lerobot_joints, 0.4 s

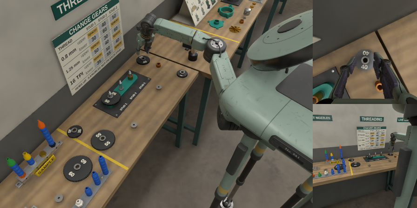R joints 44 98 -87 66 -94 79 33, 934 -127 77, 34 -6 -94, -17 -98 0, 47. Torso joints 618. Base. Camera -24 648 1015, 48 -44 -76, -68 -73 0
{"j1.pos": 43.7, "j2.pos": 98.1, "j3.pos": -87.3, "j4.pos": 66.1, "j5.pos": -94.5, "j6.pos": 78.9, "j7.pos": 33.5, "grip.pos": 39, "t1.pos": 617.8, "forward.pos": 0.0, "left.pos": 0.0, "turn_left.pos": 0.0}

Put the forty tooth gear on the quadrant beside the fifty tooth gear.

{"j1.pos": 44.2, "j2.pos": 96.1, "j3.pos": -88.7, "j4.pos": 67.2, "j5.pos": -95.9, "j6.pos": 76.8, "j7.pos": 34.2, "grip.pos": 39, "t1.pos": 617.8, "forward.pos": -0.2, "left.pos": 0.1, "turn_left.pos": 0.0}
